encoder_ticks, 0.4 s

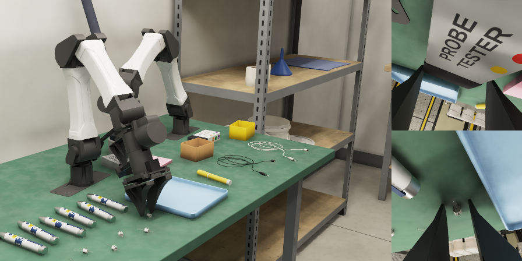R joints -19 -7 138 21 90 1, 330 -393 14, 44 -15 -89, 34 94 1, 28. L joints 89 29 94 37 126 74, 136 -152 28, 59 -26 -76, 21 96 -17, 75. Camera 983 -1456 582, -42 86 -28, 89 45 3
1830,1968,3621,2289,3069,2059,28,3057,2373,3120,2473,3479,2886,75

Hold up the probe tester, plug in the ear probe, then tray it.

1829,1967,3623,2287,3068,2059,28,3054,2412,3058,2566,3496,2891,75
